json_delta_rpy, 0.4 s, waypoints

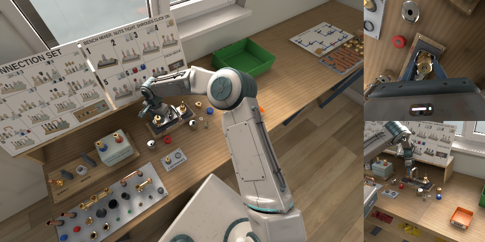R 242 590 85, 0 0 -100, -28 96 0, 45. Base. Head 41 58. Camera -25 196 797, 40 35 -85, 66 -75 0

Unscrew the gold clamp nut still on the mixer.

{"arm": {"position": {"x": -0.4, "y": -0.2, "z": -0.4}, "rotation": {"roll": -0.1, "pitch": 0.5, "yaw": -27.0}}, "head": {"pan": -0.1, "tilt": 0.0}}
